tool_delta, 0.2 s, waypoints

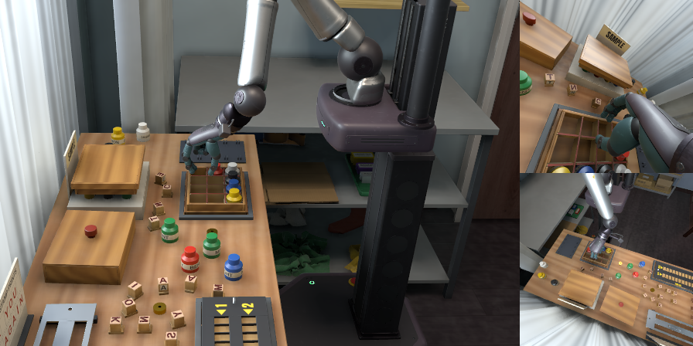R -109 803 1410, -1 100 3, -96 -1 28, 32, tips 15 23 124, 24 70 125, 6 70 126, -10 40 66, -22 39 59. Base. Camera 1693, 2 50 87, 100 -5 0

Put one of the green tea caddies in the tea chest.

R572503498501501481499t500500500i500500500m500500500r500500499l500500500 B500500500
